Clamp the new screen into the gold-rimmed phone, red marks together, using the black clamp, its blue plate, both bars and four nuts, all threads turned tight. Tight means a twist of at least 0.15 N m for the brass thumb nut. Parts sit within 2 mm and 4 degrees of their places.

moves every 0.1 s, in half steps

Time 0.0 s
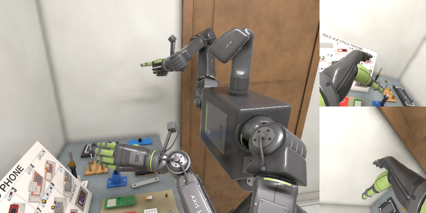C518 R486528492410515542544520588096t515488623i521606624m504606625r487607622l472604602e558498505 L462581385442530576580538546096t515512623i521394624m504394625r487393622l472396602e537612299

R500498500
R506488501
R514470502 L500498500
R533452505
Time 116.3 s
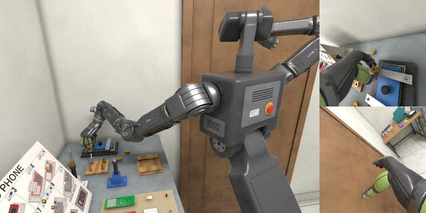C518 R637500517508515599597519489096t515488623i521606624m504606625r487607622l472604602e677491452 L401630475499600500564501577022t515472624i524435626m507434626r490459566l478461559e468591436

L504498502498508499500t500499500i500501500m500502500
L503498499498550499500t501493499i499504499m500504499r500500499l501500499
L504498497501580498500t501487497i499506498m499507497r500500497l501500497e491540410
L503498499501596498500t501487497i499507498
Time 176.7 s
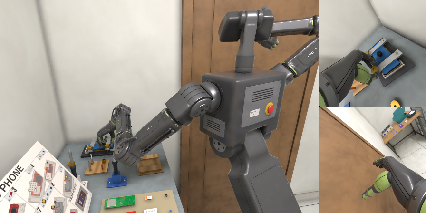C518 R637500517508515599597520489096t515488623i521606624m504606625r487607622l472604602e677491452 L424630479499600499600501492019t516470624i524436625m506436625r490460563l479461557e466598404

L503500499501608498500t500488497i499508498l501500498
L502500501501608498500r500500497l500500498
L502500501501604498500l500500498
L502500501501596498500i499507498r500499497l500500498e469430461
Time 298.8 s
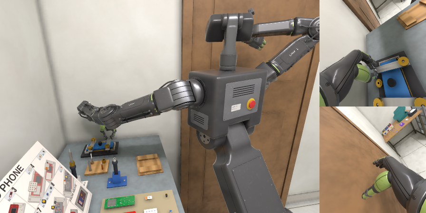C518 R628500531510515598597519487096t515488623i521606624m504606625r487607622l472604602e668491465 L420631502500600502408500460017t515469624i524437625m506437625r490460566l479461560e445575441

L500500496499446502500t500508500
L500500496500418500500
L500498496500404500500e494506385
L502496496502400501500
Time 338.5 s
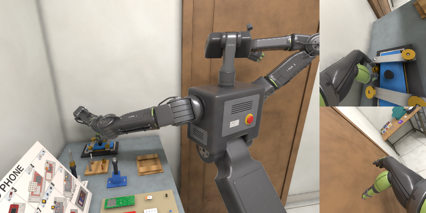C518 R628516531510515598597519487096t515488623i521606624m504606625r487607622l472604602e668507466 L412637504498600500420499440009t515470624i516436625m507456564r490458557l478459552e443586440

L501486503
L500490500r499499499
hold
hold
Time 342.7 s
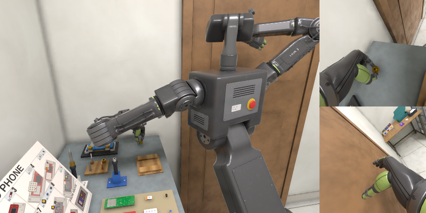C518 R629500531510515598597520487096t515488623i521606624m504606625r487607622l472604602e668491465 L467638501499600501455500411010t515470624i516436625m507455563r489457556l478459551e444577407

L502514501
L502516501
L500512500
L500506500
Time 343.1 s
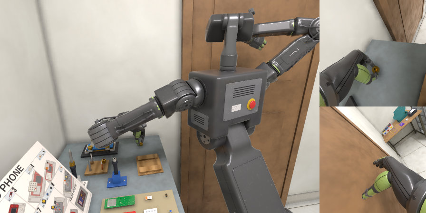C518 R629500531510515598597520487096t515488623i521606624m504606625r487607622l472604602e668491465 L467641501499600501455500411010t515470624i516436625m507455563r489457556l478459551e445579407

hold
hold
L500500500
Lt501491498i501511497
Lt500497499i500504499
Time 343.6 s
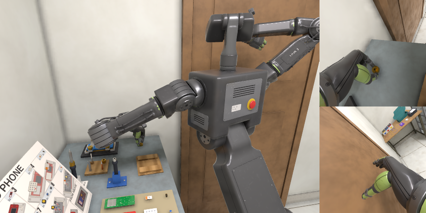C518 R629500531510515598597520487096t515488623i521606624m504606625r487607622l472604602e668491465 L467641501499600501455500411010t515470624i516436625m507455563r489457556l478459551e445579407

Lt500501500i500499500
Lt500503500i501497500
Lt500504500i500495500
Lt500507500i500492500m500501505r500500503l500501502
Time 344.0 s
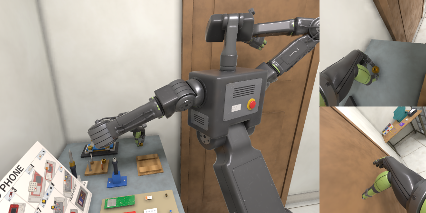C518 R629500531510515598597520487096t515488623i521606624m504606625r487607622l472604602e668491465 L467641501499600501454500411017t515475624i516431625m507455563r489457556l478459551e445579407

Li500495500m500502507r500501504l501502505
Li500498500m500502507r500502507l500501504
Lm500500506r500501504
L502498501499500497500i499500500m500499504r500499503l500500502
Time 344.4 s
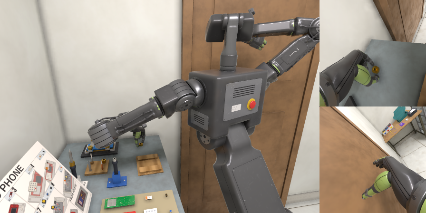C518 R629500531510515598597520487096t515488623i521606624m504606625r487607622l472604602e668491465 L467641501499600501454500411022t515479624i515427625m507457572r490459563l478460556e445579407

L502498501497500492500m500499503r500500502
L499496502495500487500r500500502l501500502
L497496501491500482500l501500502
L496498503489500477500r500501501
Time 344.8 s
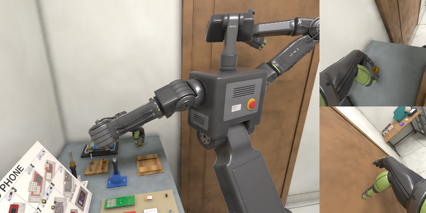C518 R629500531510515598597520487096t515488623i521606624m504606625r487607622l472604602e668491465 L467641501510599496455501411023t515480624i515427625m507457574r490459565l478460558e445580409

L496498503488500474500r500501501
L496498503486500474500l500501501
L497500501487500472500
L496500503487500472500
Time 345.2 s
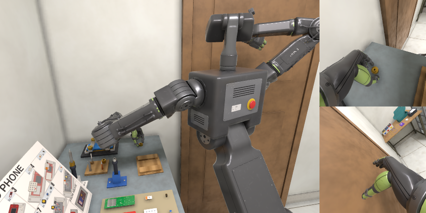C518 R629500531510515598597520487096t515488623i521606624m504606625r487607622l472604602e668491465 L467641501527595487455501411023t515480624i515427625m507457574r490460566l478461560e446583414

L496500503486500474500
L496500503486500474500
L496502503486500474500
L496502503487500476500
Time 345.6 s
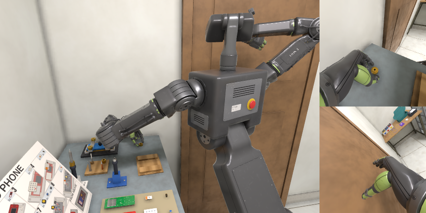C518 R629500531510515598597520487096t515488623i521606624m504606625r487607622l472604602e668491465 L467641501546586478455501411023t515480624i515427625m507457574r490460566l478461560e447586421

L497502501490500480500
L499500502493500486500
L500500500495500491500
hold
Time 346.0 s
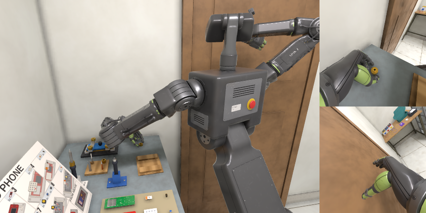C518 R629500531510515598597520487096t515488623i521606624m504606625r487607622l472604602e668491465 L466641501556578472455501411023t515480624i515427625m507457574r490460566l478461560e449588425

hold
L500498500500500500500
hold
hold
L500504500
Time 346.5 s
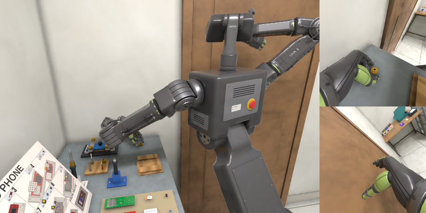C518 R629500531510515598597519487096t515488623i521606624m504606625r487607622l472604602e668491465 L466641501556578472455501411023t515480624i515427625m507457574r490460566l478461560e449589425

L500506500
hold
L503502499
hold
L503502499499500497500t499500501
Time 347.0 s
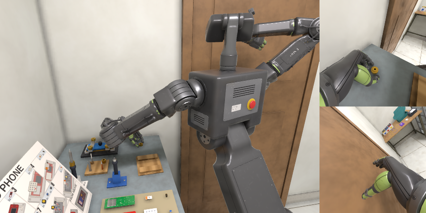C518 R629500531510515598597520487096t515488623i521606624m504606625r487607622l472604602e668491465 L466642501556578472455501411023t516479624i515427625m507457574r490460566l478461560e449589426

Li500499501
L502502501500500500500
Lt498501500
L503502499
Lt498493500i500508500
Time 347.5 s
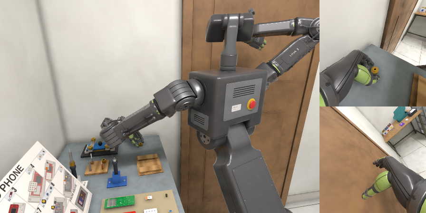C518 R629500531510515598597520487096t515488623i521606624m504606625r487607622l472604602e668491465 L466642501557577472455501411023t516480625i515427626m507457574r490460566l478461560e449589426

Lt499497499i500505499
Lt500490498i501510498m500500499r500500499l501499499
Lt500485496i502514496m500500497r500500497l501499497
Lt500485497i502514497
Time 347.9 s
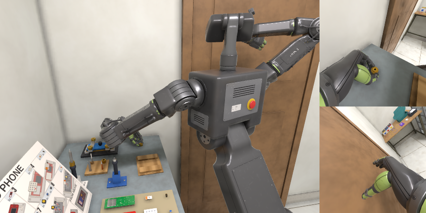C518 R629500531510515598597520487096t515488623i521606624m504606625r487607622l472604602e668491465 L466642501557577472455501411011t517472623i516436624m507457572r490460564l479461558e449589426

L502496501t499490498i501509498m500500497r500500497l501500497
Lt499492498i500507498m500500497r500500497
L503494499503500504500t500494498i501506498m500500497l500500498
L501492498505500509500t500497499i500503499m500500497r500500497l500500498
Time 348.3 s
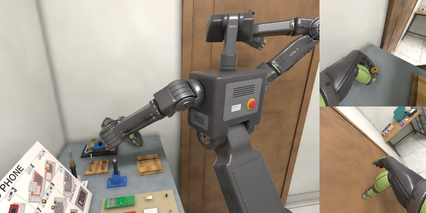C518 R629500531510515598597519487096t515488623i521606624m504606625r487607622l472604602e668491465 L467642501555579473455501411011t515472623i516436625m507456568r490460561l479460555e449589425

L501492498507500514500m500500497l500499498
L503492499509500518500r500499498
L505490498511500523500i501504499m500499498l500499499
L505490498513500528500
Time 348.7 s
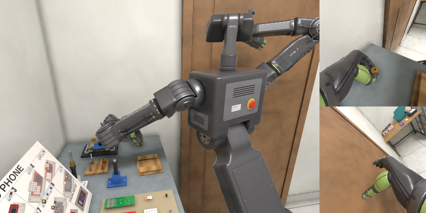C518 R628500531510515598597519487096t515488623i521606624m504606625r487607622l472604602e668491465 L467640501543588479455501411012t515472623i515435625m507456565r490459558l478459553e447586420

L506490496513500528500t501496499r500498499
L506490496513500528500
L505492498513498528500
L507496499515500529500
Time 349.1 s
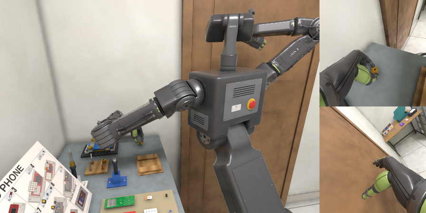C518 R629500531510515598597520487096t515488623i521606624m504606625r487607622l472604602e668491465 L467639501522597489455500411012t516472623i516435625m507455565r490458558l478459553e446582413

L508496497516500527500e494476475
L506496496514500526500
L505496498513500528500
L508498497513500528500
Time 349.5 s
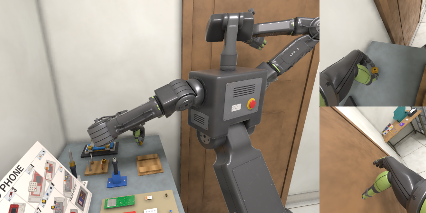C518 R629500531510515598597519487096t515488623i521606624m504606625r487607622l472604602e668490465 L467639501504600498455501411012t516472623i516435625m507455565r490458558l478459553e445578408

L505496498515500529500
L505498498515500529500
L506498496513500528500
L505498498513500528500t502496500i500504499
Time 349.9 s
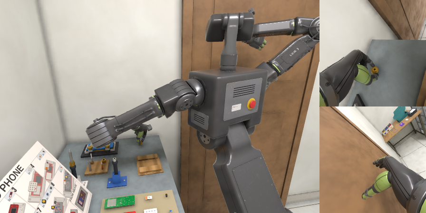C518 R629500531510515598597520487096t515488623i521606624m504606625r487607622l472604602e668490465 L468638500480597511455501411012t516472623i516435625m507455565r490458558l478459553e445577404

L504498500515500529500
L505500498515500529500
L505500498512500530500
L504500500512498530500t499495499m500500501
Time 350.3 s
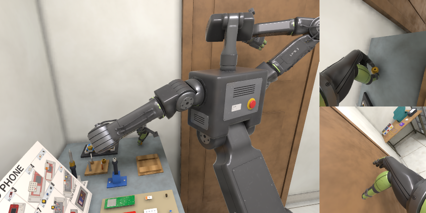C518 R629500531510515598597520487096t515488623i521606624m504606625r487607622l472604602e668490465 L468638500462591520455501411012t517473624i515435625m507455565r490458558l478459553e447580401

L504500500515498529500
L504502500515500529500
L503504499514500531500
L503506499512500530500
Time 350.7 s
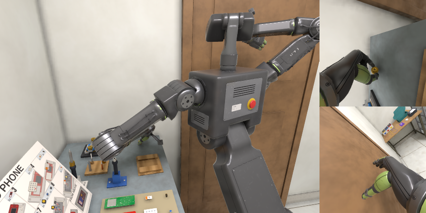C518 R629500531510515598597520487096t515488623i521606624m504606625r487607622l472604602e668490465 L468639500442576529456501410012t516472624i515435625m507456565r490458558l478459553e451586399

L504506497512500526500
L504504500512500521500
L502504501508500517500
L500502500504500511500
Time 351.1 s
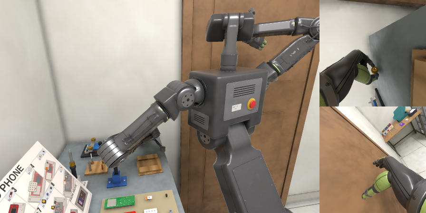C518 R629500530510515598597520487096t515488623i521606624m504606625r487607622l472604602e668490465 L469639500432565534456501410012t516472624i515435625m507456565r490458558l478459553e456592397

L500502500502500505500
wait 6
L499500502
hold
L499500502
hold
hold
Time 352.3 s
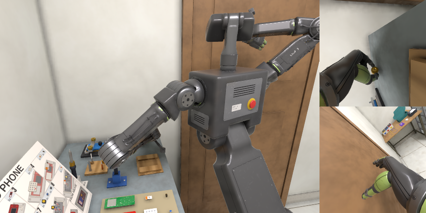C518 R629500530510515598597520487096t515488623i521606624m504606625r487607622l472604602e668490465 L468640500431563535456501410012t516472624i515435625m507456565r490458558l478459553e456593396

L499500502
L499502502
L500504500
L502504501
hold
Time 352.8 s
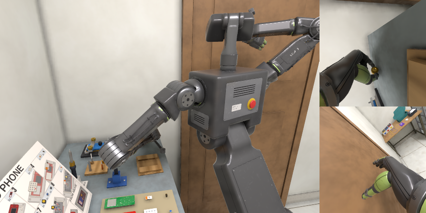C518 R629500530510515598597520487096t515488623i521606624m504606625r487607622l472604602e668490465 L468640500431563535456501410012t516472624i515435625m507456565r490458558l478459553e457593396

L500500500
hold
hold
hold
Lt500497500i500502500
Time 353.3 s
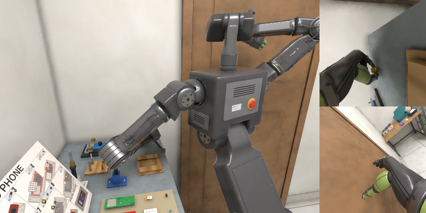C518 R629500530510515598597520487096t515488623i521606624m504606625r487607622l472604602e668490465 L468641500431563535456501410012t516472624i515435625m507456565r490457558l478459553e457593396

Lt500501500i500501500
Lt500502500i500498500
Lt500504500i500496500
L499500502t500507500i500493500m500500502r500500502l500500502
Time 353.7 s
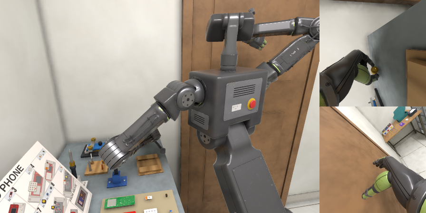C518 R629500530510515598597520487096t515488623i521606624m504606625r487607622l472604602e668490465 L468641500431563535456501410017t516475624i515431625m507455566r490457558l478459553e457593396

Li500494500m500501505
Lm500500506r500503504
Li500498500m499501505r500502504l501502503
L499498502499500497500m499500503r500499503l501501504
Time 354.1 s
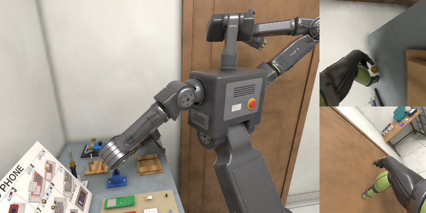C518 R629500530510515598597520487096t515488623i521606624m504606625r487607622l472604602e668490465 L468641500431564535456501410024t516480624i515426625m506457572r490460563l479460556e457593396

L499498502496500494500m500500502r500499503l500501504
L496496503494500489500r500500502l500500502
L496496503492500483500m500500501l500500501
L495496502489500477500t499500500r500501501
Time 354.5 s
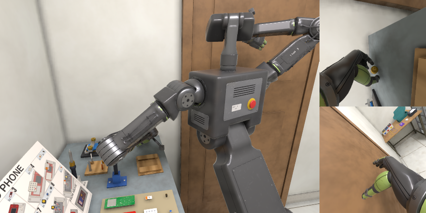C518 R629500530510515598597520487096t515488623i521606624m504606625r487607622l472604602e668490465 L468640500438572531456501410024t516480624i515426625m506456574r490459565l478461559e454590397

L494496504486502474500r500501501
L494494504485502471500
L494494504484500468500
L494496504484500468500
